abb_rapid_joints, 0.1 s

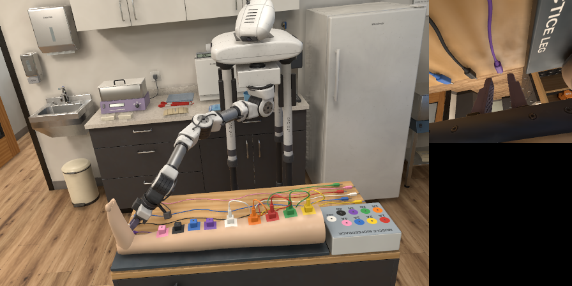R joints 57 93 -117 43 -110 67 -93, 787 -567 898, -1 -65 -76, 100 0 -1, 25. Torso joints 665. Base. Camera 1872 -174 1712, -91 -4 -42, 0 100 -9
MoveAbsJ [56.7,93.2,-116.6,42.9,-110.1,67.3,-93.4], vmax, fine, tool0;
g_MoveTo 24.7;
Set_torso [664.7];
Set_base [0.0,0.0,0.0];

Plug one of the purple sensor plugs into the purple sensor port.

MoveAbsJ [56.6,93.0,-116.6,42.5,-110.0,67.1,-93.6], vmax, fine, tool0;
